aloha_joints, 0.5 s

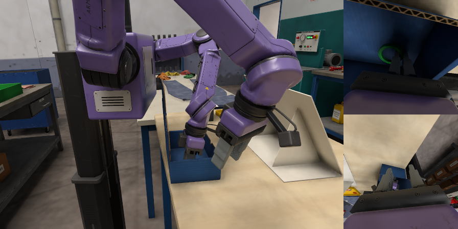R joints 169 36 -15 121 -4 -70 -116, 342 -341 174, -25 28 -93, -74 -67 0, 44. L joints 103 -15 59 96 -48 -59 -61, 255 -136 19, -22 -3 -98, 15 -99 0, 11. Torso joints 830. Base. Camera 256 -769 413, -7 95 -31, 100 6 -4
[1.797, -0.269, 1.021, 1.673, -0.834, -1.036, -1.060, 0.12, 2.954, 0.627, -0.269, 2.119, -0.069, -1.225, -2.027, 0.46, 0.830, 0.000, 0.000, 0.000]

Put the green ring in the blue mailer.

[1.828, -0.255, 1.050, 1.691, -0.806, -1.061, -1.051, 0.28, 2.955, 0.627, -0.269, 2.119, -0.069, -1.225, -2.027, 0.46, 0.830, 0.000, 0.000, 0.000]
